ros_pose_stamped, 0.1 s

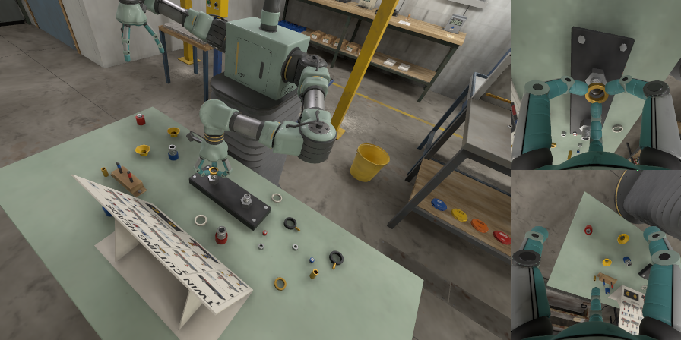R 345 -350 310, 0 0 -100, 0 100 0, 142, tips 0 -82 147, 71 41 147, -71 41 147. L 445 133 76, 0 0 -100, -77 -64 0, 28, tips 0 23 131, 19 -10 131, -19 -10 131. Base. Camera 863 527 685, -62 -34 -71, -60 79 13
right_pose: {position: {x: 0.3449, y: -0.3501, z: 0.3102}, orientation: {x: 0.000, y: 1.000, z: -0.001, w: 0.000}}
right_gripper: {position: 0.1421}
right_thumb: {thumb_x: 0.0000, thumb_y: -0.0818, thumb_z: 0.1467}
right_index: {index_x: 0.0707, index_y: 0.0408, index_z: 0.1467}
right_middle: {middle_x: -0.0707, middle_y: 0.0408, middle_z: 0.1467}
left_pose: {position: {x: 0.4451, y: 0.1333, z: 0.0757}, orientation: {x: 0.905, y: -0.424, z: 0.000, w: 0.002}}
left_gripper: {position: 0.0277}
left_thumb: {thumb_x: 0.0000, thumb_y: 0.0231, thumb_z: 0.1314}
left_index: {index_x: 0.0188, index_y: -0.0100, index_z: 0.1310}
left_middle: {middle_x: -0.0185, middle_y: -0.0103, middle_z: 0.1311}
base: {forward: 0.0000, left: 0.0000, turn_left: 0.000}

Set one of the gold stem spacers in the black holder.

left_pose: {position: {x: 0.4457, y: 0.1329, z: 0.0706}, orientation: {x: 0.905, y: -0.424, z: 0.000, w: 0.002}}
left_gripper: {position: 0.0130}
left_thumb: {thumb_x: 0.0000, thumb_y: 0.0172, thumb_z: 0.1285}
left_index: {index_x: 0.0101, index_y: -0.0051, index_z: 0.1262}
left_middle: {middle_x: -0.0104, middle_y: -0.0062, middle_z: 0.1262}
